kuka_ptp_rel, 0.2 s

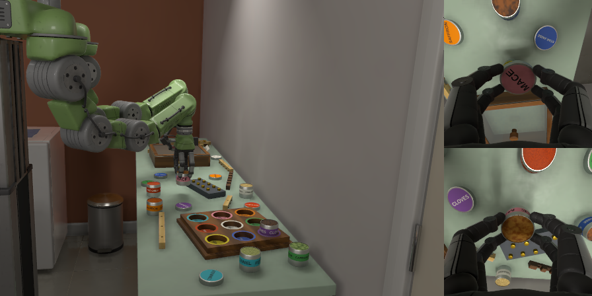R joints -48 29 38 42 126 140 78, 451 217 95, 0 0 -100, -12 99 0, 35, tips 19 -26 146, 18 26 146, -18 26 146, -18 -27 146. L joints 41 11 70 32 59 -147 11, 462 525 130, 0 0 -100, -99 12 0, 43, tips 18 29 146, 18 -29 147, -18 -30 146, -18 30 146. Torso joints 722. Base. Camera 244 -1271 515, 23 95 -21, 97 -22 4

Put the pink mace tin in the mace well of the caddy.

R: PTP_REL {A1 3.93, A2 -7.00, A3 9.20, A4 0.43, A5 -4.97, A6 5.87, A7 -9.17}
R: GRIP(20.4)
L: PTP_REL {A1 -0.04, A2 -0.06, A3 0.07, A4 0.01, A5 0.00, A6 -0.03, A7 0.05}
L: GRIP(27.6)
